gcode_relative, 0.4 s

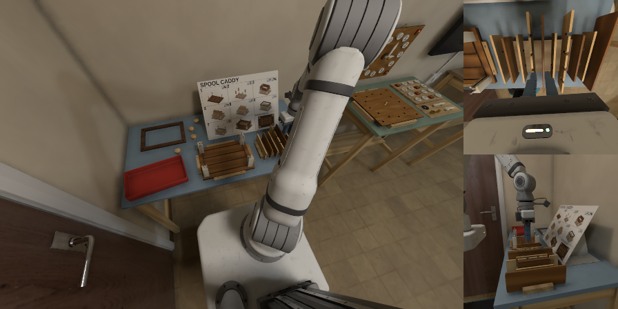R 451 -265 133, 0 0 -100, 6 -100 0, 17. Base. Camera -7 132 738, 54 -15 -83, -26 -97 0

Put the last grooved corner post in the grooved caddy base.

G91 G1 X-2.1 Y-5.6 Z-22.7 A0.1 B-0.1 C-2.7 S16.6
